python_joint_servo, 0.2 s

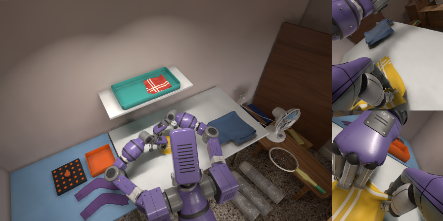R joints 123 24 -77 69 109 -71 -45, 611 -4 63, 0 3 -100, 6 100 3, 0, tips 19 43 123, 23 57 127, 5 49 124, -12 48 122. L joints 117 36 -71 103 96 -68 -21, 508 5 65, 3 -1 -100, -9 100 -2, 0, tips 16 -42 123, 20 -57 126, 4 -54 125, -12 -51 122. Torso joints 240. Base. Camera -250 219 1329, 64 -21 -74, -35 -94 -3
right.servo_j([2.153, 0.418, -1.346, 1.210, 1.899, -1.231, -0.785])
right.gripper.move(0.000)
right.move_thumb(0.019, 0.043, 0.123)
right.move_index(0.023, 0.057, 0.127)
right.move_middle(0.005, 0.049, 0.124)
right.move_ring(-0.012, 0.048, 0.122)
left.servo_j([2.042, 0.630, -1.234, 1.806, 1.677, -1.194, -0.368])
left.gripper.move(0.000)
left.move_thumb(0.016, -0.042, 0.123)
left.move_index(0.020, -0.057, 0.126)
left.move_middle(0.004, -0.054, 0.125)
left.move_ring(-0.012, -0.051, 0.122)
torso.move(0.240)
base.move(0.000, 0.000, 0.000)

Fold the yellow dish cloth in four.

right.servo_j([2.154, 0.461, -1.328, 1.251, 1.896, -1.228, -0.796])
right.move_thumb(0.019, 0.069, 0.110)
right.move_index(0.019, 0.033, 0.117)
right.move_middle(0.005, 0.042, 0.121)
right.move_ring(-0.012, 0.047, 0.122)
left.servo_j([2.084, 0.574, -1.246, 1.789, 1.651, -1.223, -0.321])
left.move_thumb(0.018, -0.068, 0.110)
left.move_index(0.020, -0.038, 0.118)
left.move_middle(0.005, -0.048, 0.121)
